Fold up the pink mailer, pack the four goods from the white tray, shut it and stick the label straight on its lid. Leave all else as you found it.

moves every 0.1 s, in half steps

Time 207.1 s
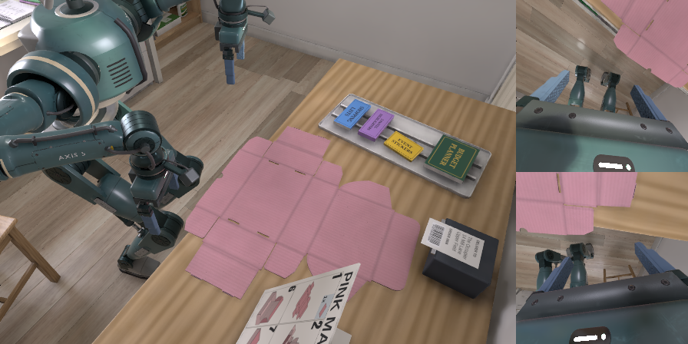C549 R447659367500600500482500402110e376599344 L481635463500600500482500402110e476602535

hold
R500496500 L500496500
R500484500e500484500 L500484500e500484500
R500468500e500468500 L500468500e500468500
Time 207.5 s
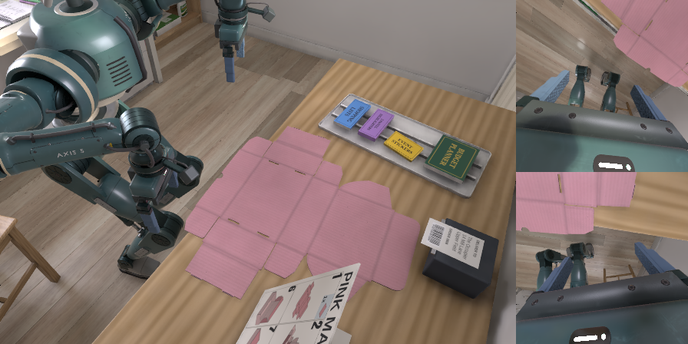C549 R447656367500600500482500402110e376597344 L482633463499600500482500402110e475601535

R500456500e500458500 L500456500e500458500
R500450500e499456502 L500450500e499454497
R500454500e499458502 L500454500e498456499
R500462500e500462500 L500462500e500462500
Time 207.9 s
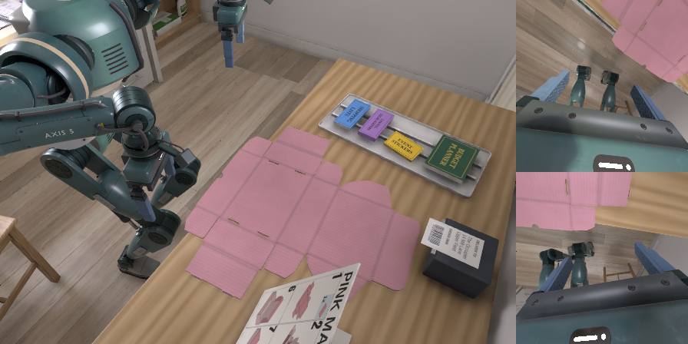C549 R447646367500600500482500402110e376588344 L482622463500600500482500402110e475591535

R500464500e500462500 L500464500e502464501
R500462500e500460500 L500462500e500462500
R500462500e500462500 L500462500e500462500
R500462500e500462500 L500462500e500462500
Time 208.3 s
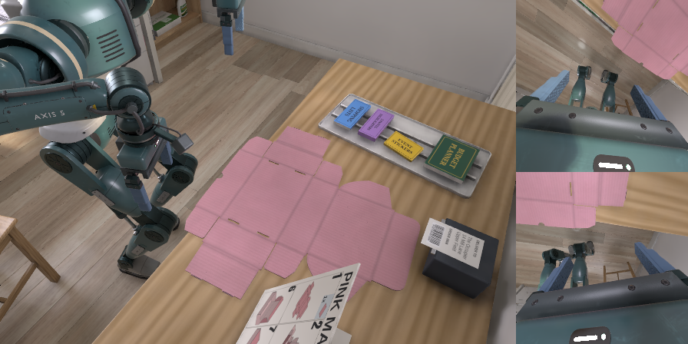C549 R447637367500600500482500402110e376579344 L482614463500600500482500402110e475582535

R500464500e500462500 L500464500e500462500
R500472500e501466498 L500472500e502466501
R500486500e501478498 L500486500e501478503
Le502494501
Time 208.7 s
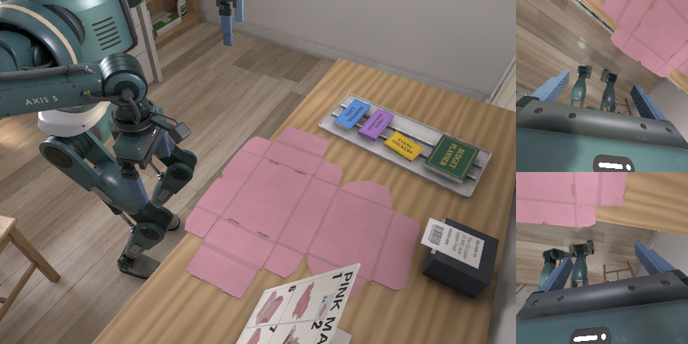C549 R447632367500600499482500402110e376572344 L481609463500600500482500402110e475575535

L500500500
hold
hold
hold
B503499494
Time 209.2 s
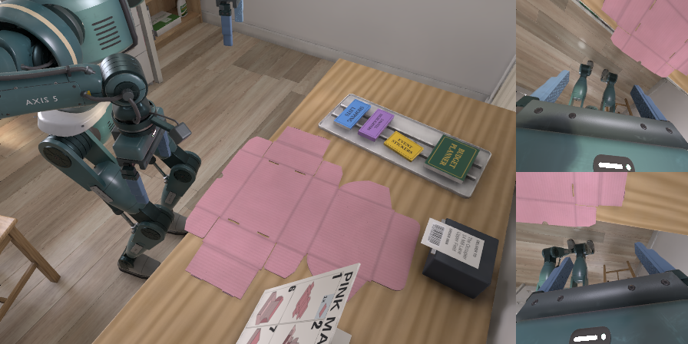C549 R447632367500600500482500402110e376572344 L481609463500600500482500402110e476576535

B510497481
B518494465
B525492450
B530490440
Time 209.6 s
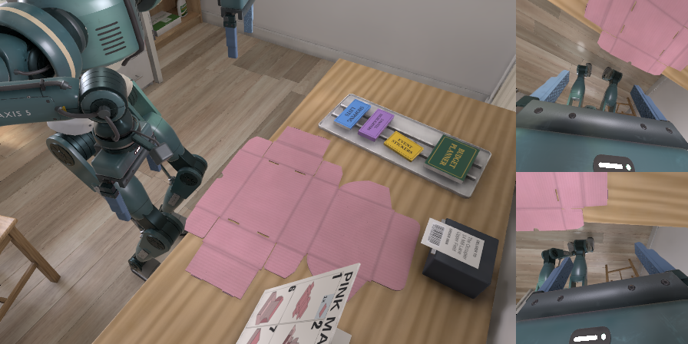C549 R441632355500600499470499405110e369572341 L487609446500600500470500405110e488575522

B532489435
B532489436
B530490441
B525491450
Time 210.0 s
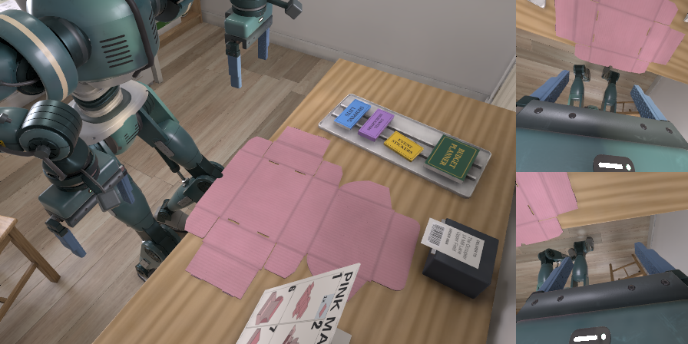C549 R430633337500600500453500412110e356572338 L492609418500600501452500412110e507575491

B518494462
B511497477
hold
hold
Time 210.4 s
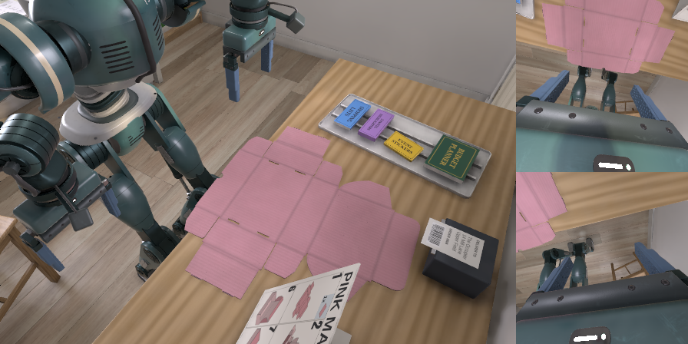C549 R425633333500600500448500415110e350572337 L492609410500600501447500415110e513575479

hold
hold
hold
hold
hold
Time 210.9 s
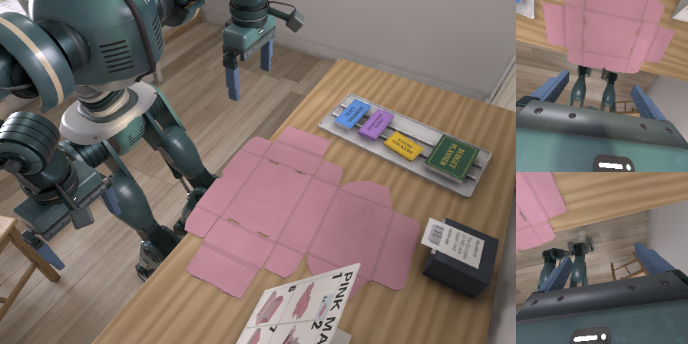C549 R425632333500600499448500415110e350572337 L492609410500600500447500415110e513575479

hold
L496502499499498502500
L491504495496496505500
L486506492494494510500
L478508489492490516500e505510508
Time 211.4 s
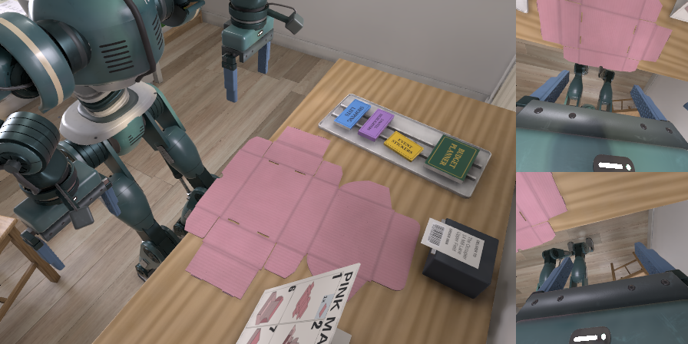C549 R425632333500600499448500415110e350572337 L490610409495600498450496414110e514577479

L472508485489486522500e506512511
L465508480487482527500e507518509
L457506477487478534500e508522512
L453500477487474538500e509520516
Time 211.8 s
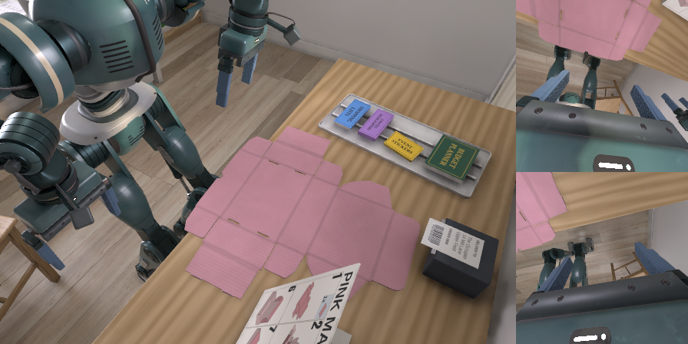C549 R425632333500600500448500415110e350572337 L483611405476596487465479409110e515580482

L449494476487470544500e510524519
L446486473487466551500e511530521
L447478471491462557500e510532523
L449468471494458564500e509534525
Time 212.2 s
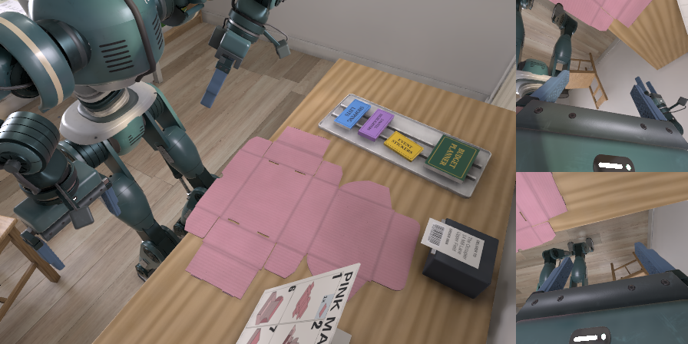C549 R425632333500600499448500415110e350572337 L471608399448580469501464407110e517586486

L456456470498454570500e509538527
L467444470502454578500e508542529
L481436471506454584500e507542533
L498432471511452588500e505540532
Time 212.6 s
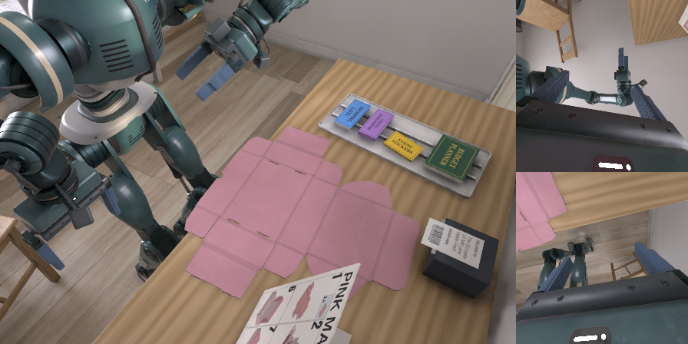C549 R425632333500600500448500415110e350572337 L463597392427543447551482416110e519594492

L516430474515452594500e502542533
L537432476517454599500e501544537
L560438478521456605500e499540536
L580452482522458608500
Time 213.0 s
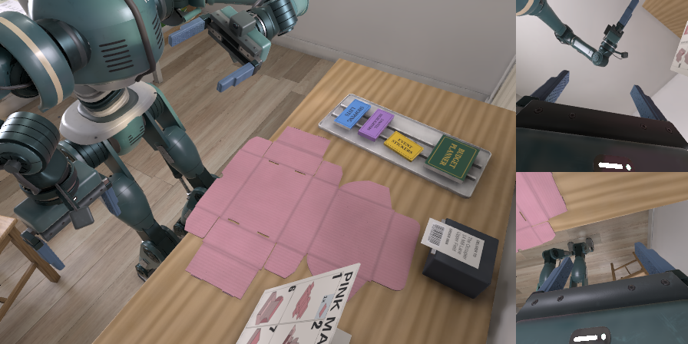C549 R425633333500600500448500415110e350572337 L471582387435498424568543441110e519603500

L597468488524458608500
L610490494524460610500
L620512502520462613500
L625534510520462613500
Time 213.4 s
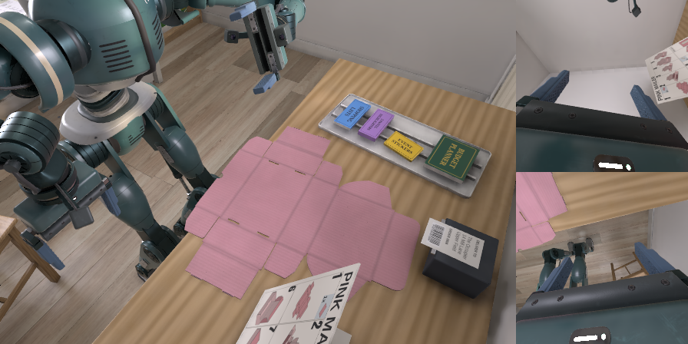C549 R425632333500600500448500415110e350572337 L495579385476474406520593469110e518611509

L623556520519460611500e488530541
L616576532517458605500e487524538
L605594543516458603500e486524542
L591610553515458600500e485522539
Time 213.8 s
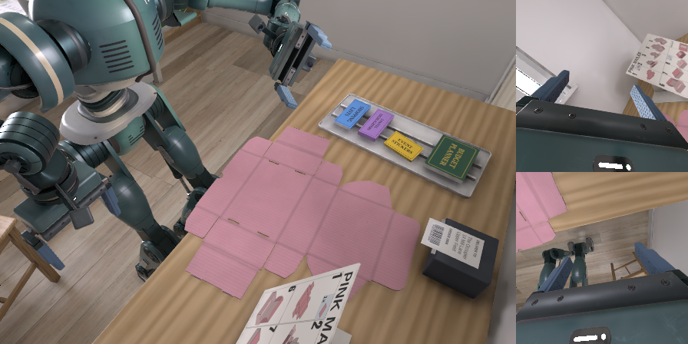C549 R425632333500600500448500415110e350572337 L521595392524489404450583478110e515617519

L577620562513454593500e485518537
L560622571514452585500
L542622579514452580500
L526618583515454572500e484514530
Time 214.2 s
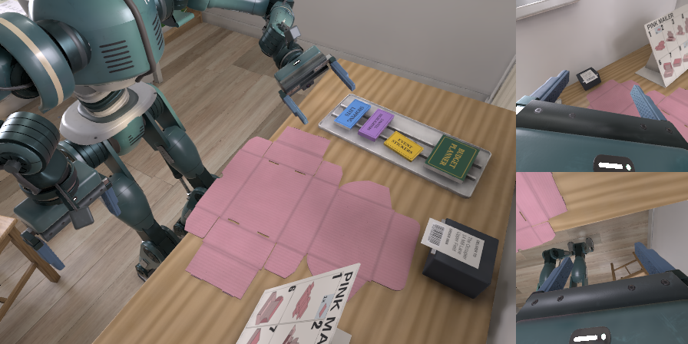C549 R425632333500600500448500415110e350572337 L535623408552526419417538459110e511622527

L511610586514454563500e487504529
L501602586514454557500
L493592585516456551500
L486578580516460543500
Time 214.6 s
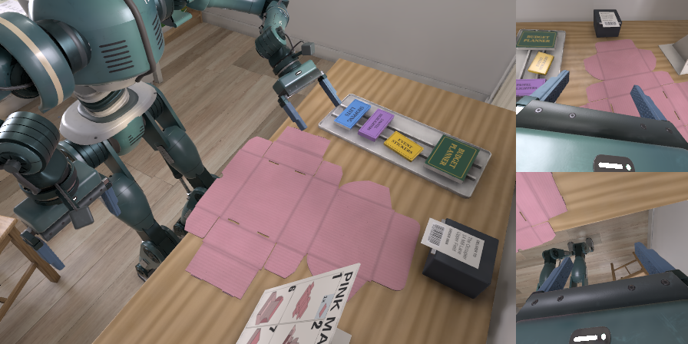C549 R425632333500600499448500415110e350572337 L535646427557559443426507433110e507623533

L482564574514464536500
L479554569515468532500
L479544560514472525500
L480534550512476518500
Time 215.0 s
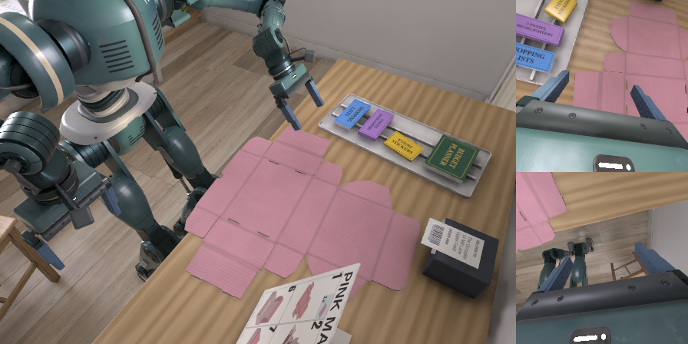C549 R425632333500600500448500415110e350572337 L530658443552578464444499417110e505624537

L485526539509482514500
L489518528506488511500
L493510517504492506500
L497504507
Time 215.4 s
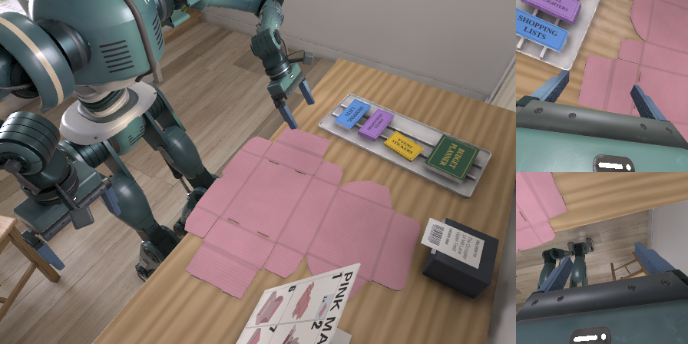C549 R425632333500600500448500415110e350572337 L528663450549583474453500412110e504624539

hold
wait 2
R499502497
R498506495499504497500
R497510490499506497500
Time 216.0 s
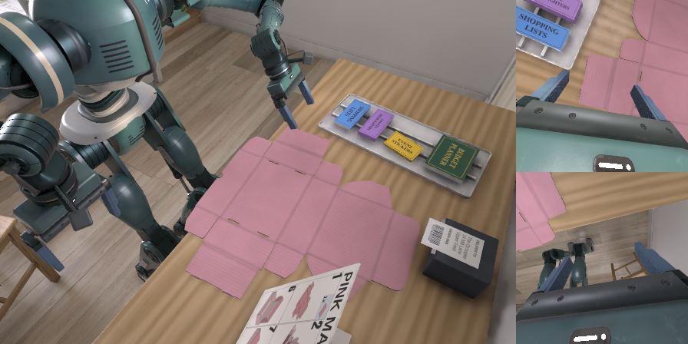C549 R425633332501600499447500415110e350573337 L528663450548584474453500411110e504624539

R495514485497508497500e491512501
R494520483498510495500e487520501
R495526481497512492500e485530500
R497532480497514492500e483534500
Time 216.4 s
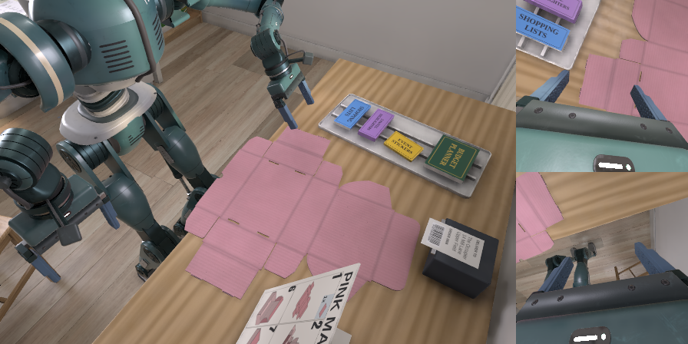C549 R424637328504600497440500420110e347578337 L528663450548584474453500412110e504624539

R500536483497514492500e488540498
R506540485495512492500e486546497
R513544490495510490500e493552495
R521546495495510490500e503552493
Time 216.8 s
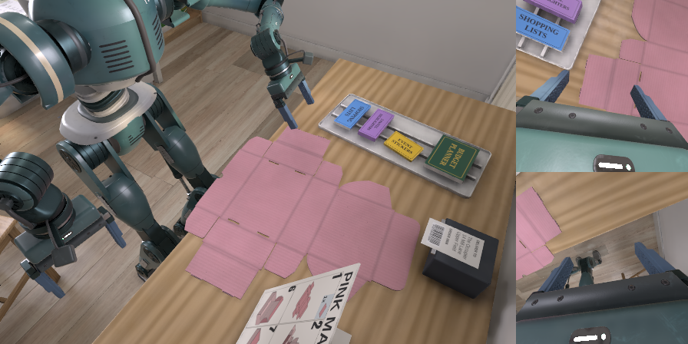C549 R425646325511599494433503426110e344588337 L528663450548584474453500412110e504624539

R530546499495508490500e511552489
R539546505496504488500e514554491
R549544511494500487500e522554487
R557540518494498487500e531546486
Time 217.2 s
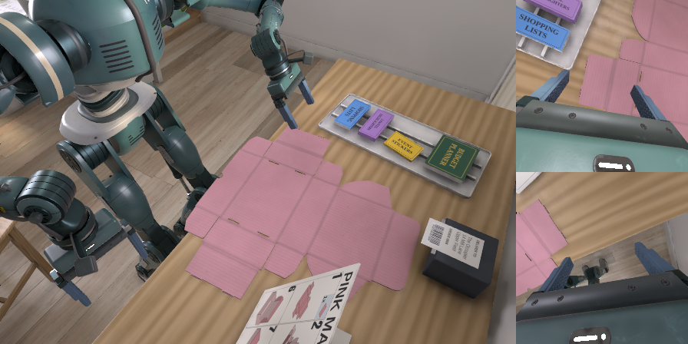C549 R433657326519598490431506428110e348600334 L528663450549584474453500412110e504624539

R566530524492496486500e540540486
R566526528490492487500e544532485
R567522531490490487500e546526486
R569514533490488487500e548520487
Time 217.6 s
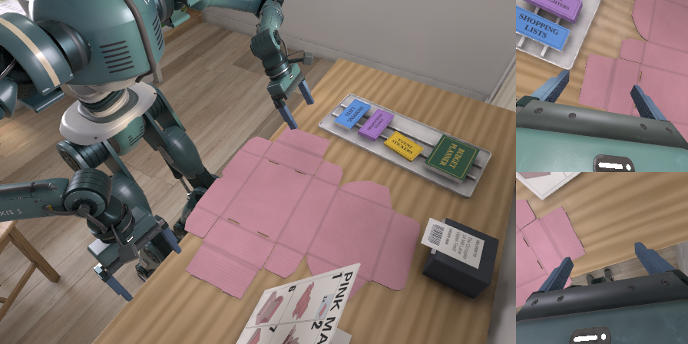C549 R448663332529594485435508424110e358608331 L528663450548584474453500411110e504624539

R566508534488488487500e552512488
R564504534487486489500e550506487
R556500533487486489500e549502491
R549496530487488489500e543498493
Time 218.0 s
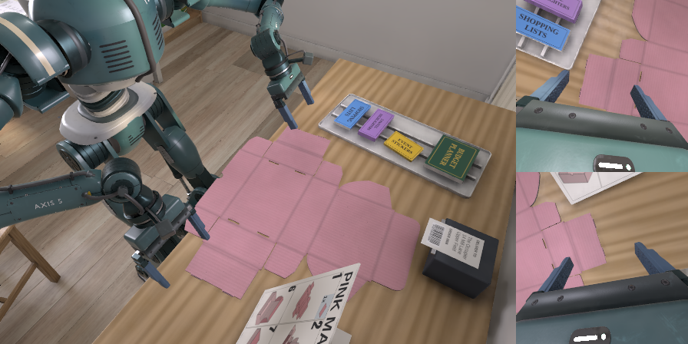C549 R463664339539590479444505417110e369610329 L528663450548584474453500411110e504624539

R544494526488488491500e542490493
R537494521490488494500e534492494
R529494518491490495500e527492496
R520496514493494495500e520494497
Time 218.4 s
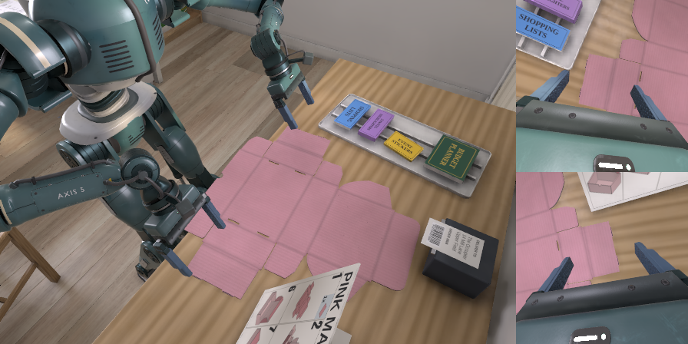C549 R471663344546585476452501413110e378608327 L528663450548584474453500411110e504624539

R513496510495496496500e513496499
R507500505e507494498
hold
hold
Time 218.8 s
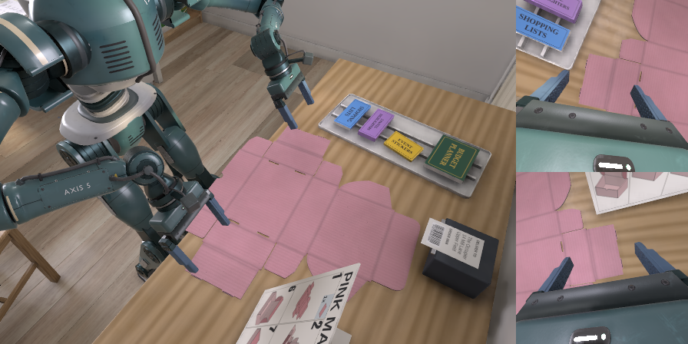C549 R473663346548584475453500412110e380607327 L528663450548584474453500412110e504624539

R503500499500498500484 L503500499502500501484
R513508494 L513508494
R526516489500500500475 L525516486500500500471
R532520485 L530520484
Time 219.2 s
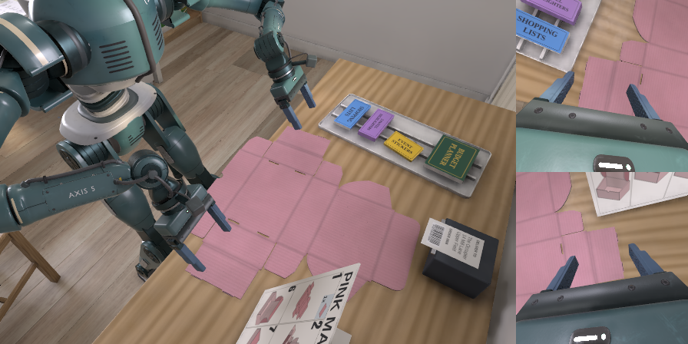C549 R476664344548584475454500411086e382608327 L531664448548584475453500412089e505625537

R531518482500500500477 L530520484500500500473
R530518484 L530518484
R529518486500500500477 L532518485500500500476
R530518484 L532518485
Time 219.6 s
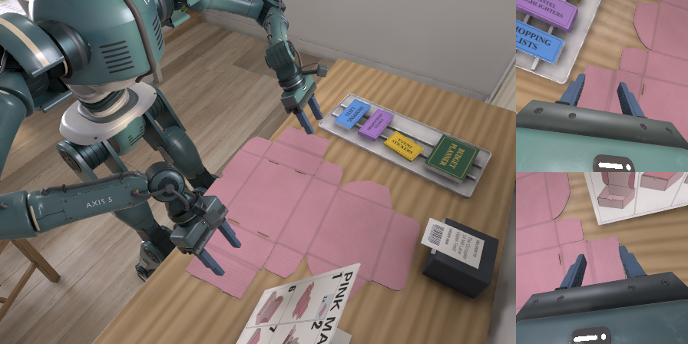C549 R483669341548584475454500411054e387610328 L538669445548584475453500411054e506627533

R532518485500500500477 L530518484500500500478e507502483
R530518484 L530518484
R529518486499500497478 L529518486500500500477
R532518485 L529518486
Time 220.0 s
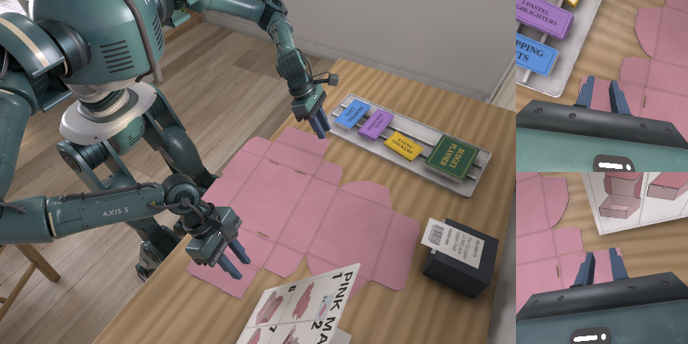C549 R490673337548584475454500411022e393613329 L544673441548584475454500411023e507628529

R530518484500500500478 L530518484500500500477
R532520485 L530518484
R527518485 L529518486
R516510491 L518510492
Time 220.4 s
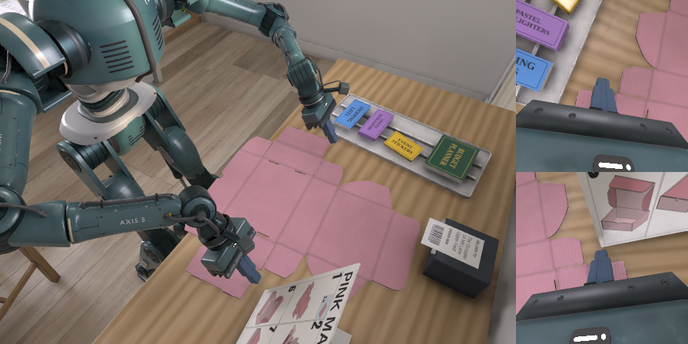C549 R496677334548584475454500411000e399615330 L551677438548584475454500411000e508630525

L505502498
hold
L498500499
hold
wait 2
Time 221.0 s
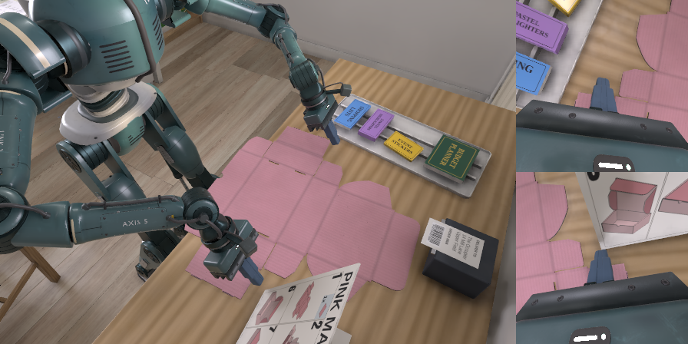C549 R497678333548584475454500411000e399615331 L552677437548584475454500411000e508631524

hold
hold
R501512498 L501514503
R503526499 L501526503
R503532499e505510504 L502532501
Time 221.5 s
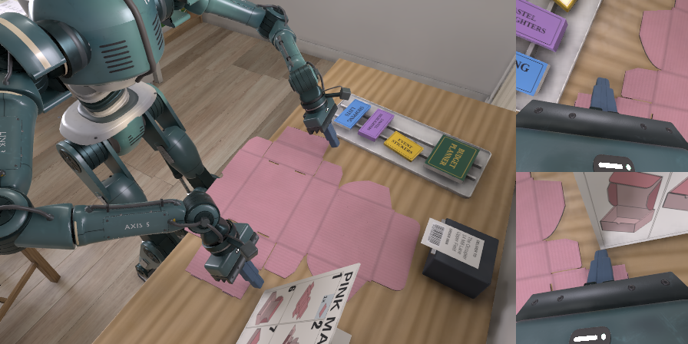C549 R497681333548584475454500411000e400617331 L552681437548584475454500411000e507632524

R503532499e509504504 L504530501
R501532498e507510505 L503530503
R501528498 L502528501498500499500
R501518498 L502518501
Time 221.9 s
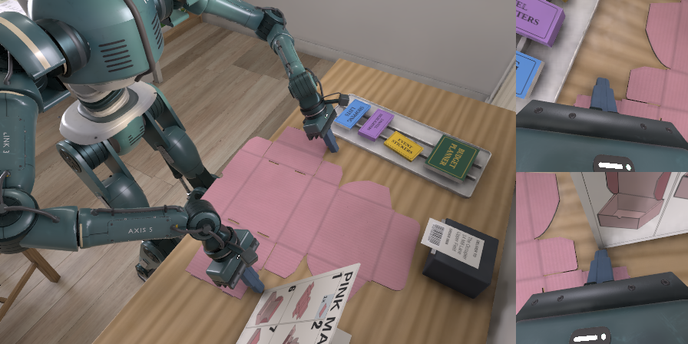C549 R498686333549583475454500411000e401618332 L552686438549583474454500411000e506633524

hold
hold
R490512505 L492512505
R474508511501502503500 L483508511
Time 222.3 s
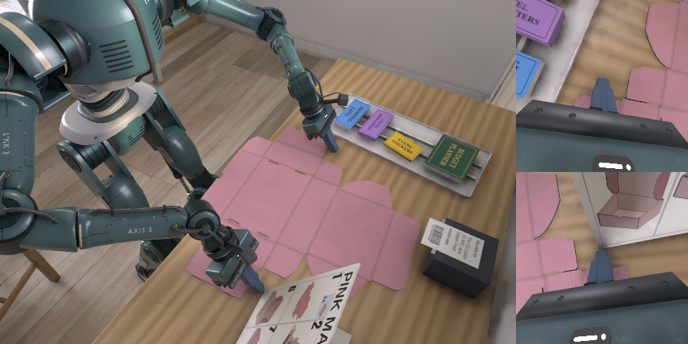C549 R497686333550583474454500411000e400618332 L552686438549583474454499411000e506634525

R449508525501504503500 L470508516503502503500
R430508537500508504500 L462508520503506503500
R425508539501510503500 L455508523503508503500
R422508540503510503500e454494493 L449508527503510503500
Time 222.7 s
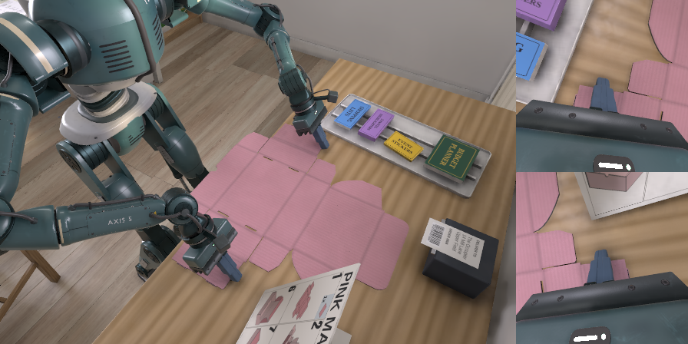C549 R484686340548583471449500414000e391619330 L544686442548583472450500414000e504633530

R430508537501508503500 L449508525501510503500
R440508532502506505500 L458508520501508503500
R465508518 L472508512501506503500
R484508509
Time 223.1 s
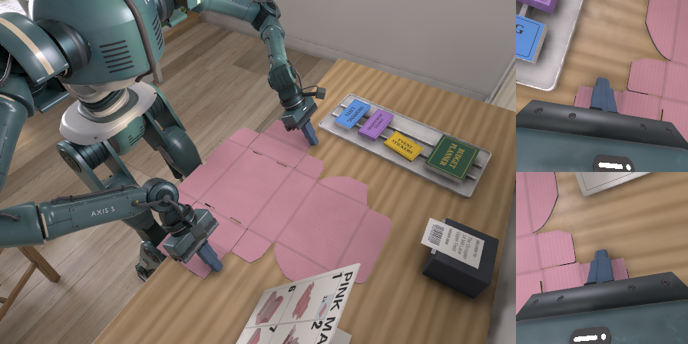C549 R475686345547583469446500416000e384618330 L538686445547583469445500417000e502632536

hold
hold
R510490495510504506500 L490476494501494509500e512488492
R524476488519510507500 L479450488499490514500
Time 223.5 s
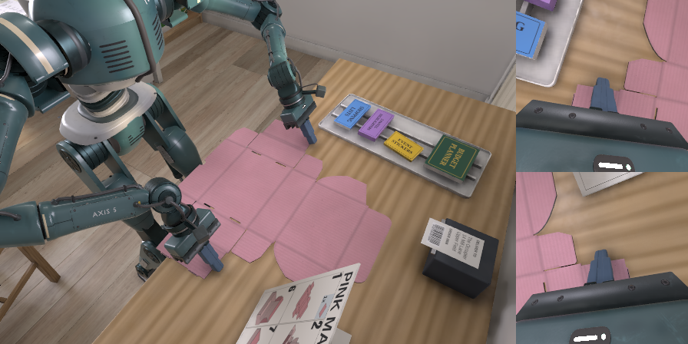C549 R476684344544585473444503417000e385618329 L536682444544585470447497415000e503631536

R524474488523514507500 L452456486495486519500
R513486494528516506500 L420486490492482525500
R507492498529518507500 L407498491492480527500
R505494498529518507500 L406502493492480527500
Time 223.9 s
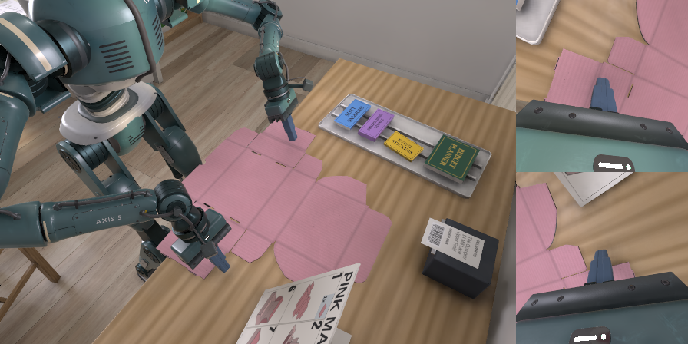C549 R479681343537592486433516428000e388615329 L519678442532590470461484409000e503632534

R505494498529518507500 L406502493491480529500
R505496498529518507500 L404500493491480529500
R505496498529518507500 L406500493491480529500e490520492
R504494500529518507500 L406500493491480529500e488522491
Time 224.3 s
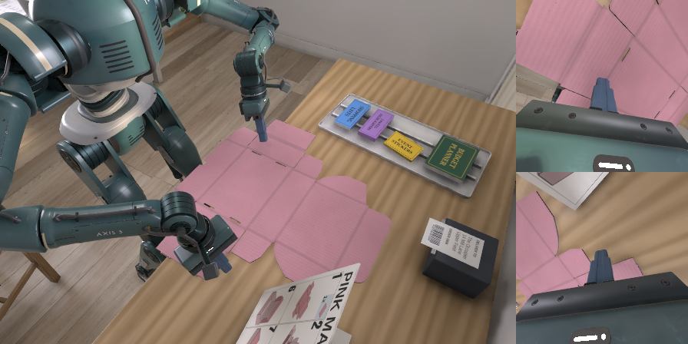C549 R480680342531595503422527443000e390615329 L498678441516593468481471406000e501637532

R506492500529518507500 L406500493492480527500e485528490
R505494498529518507500 L407502491492480527500
R505494498529518507500 L419514492492484525500
R504496500529518507500 L436528494493488519500
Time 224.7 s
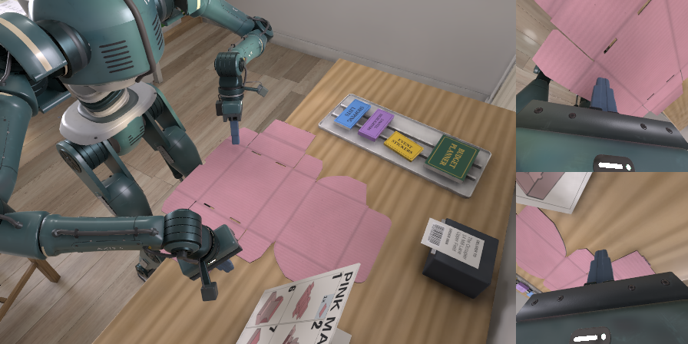C549 R481678342528594521414534462000e392616329 L479680439503593463500463407000e496644530

R507496498528518506500 L465538497496492509500
R507498498529518507500 L490542498
R506500500529518507500 L503538499
R506502500529518507500 L505532498
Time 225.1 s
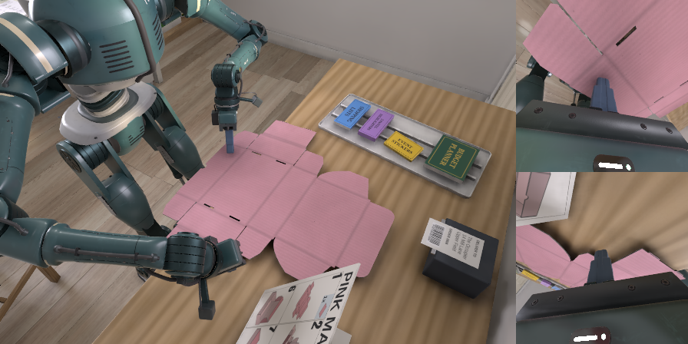C549 R483678342527588538408535482000e394618330 L476688439502593463504462407000e492647532

R506502500529518507500 L505530498
R506506502529518507500 L506526496
R506508500529518507500 L505516498
R508508501529518507500
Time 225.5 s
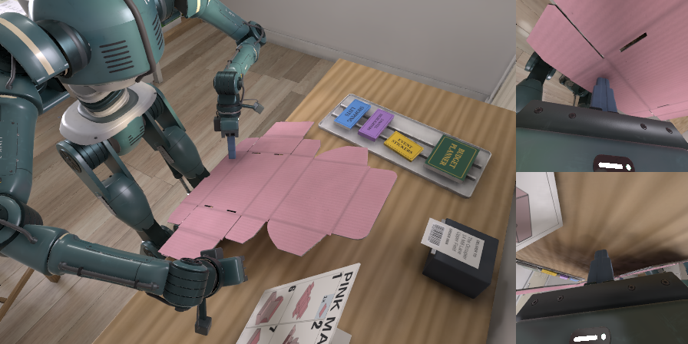C549 R484679342529579554405532504000e397622332 L477693438502593463504463407000e491648532

R508508501529518507500
R506508502529518507500
R506506500529518507500
R506506500529518507500
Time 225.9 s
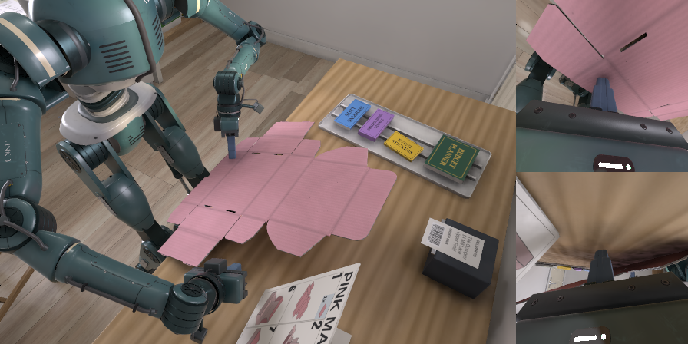C549 R486681343533567566406523524000e400626334 L477693438502593463504463407000e491648532

R508506501529518507500
R508508501528518506500e513512510
R509508499528520506500
R509506499529520507500
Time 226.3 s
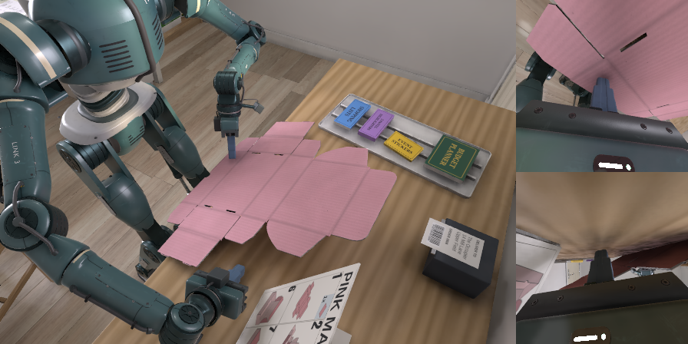C549 R487682343541553574410511541000e403629337 L477693438502593463504463407000e491648532

R507506498529518507500
R510506502528516506500
R519504522517510505500
R531502547
